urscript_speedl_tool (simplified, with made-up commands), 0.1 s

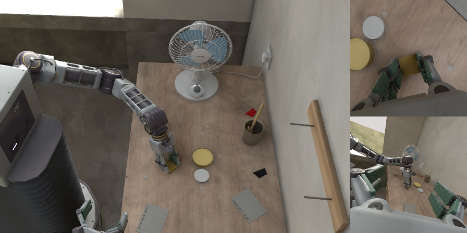R -180 1152 552, 36 7 93, 93 -1 -36, 112. L 6 1393 872, 23 94 -24, -71 -1 -71, 45. Camera 1424, 2 78 63, 100 -2 0

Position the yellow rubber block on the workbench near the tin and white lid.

right: speedl(in_tool([0.000, 0.000, 0.000, 0.00, 0.00, 0.00]), a=5)
right: rq_move(0)
left: speedl(in_tool([0.014, 0.000, -0.039, 0.00, 0.00, 0.00]), a=5)
left: rq_move(161)
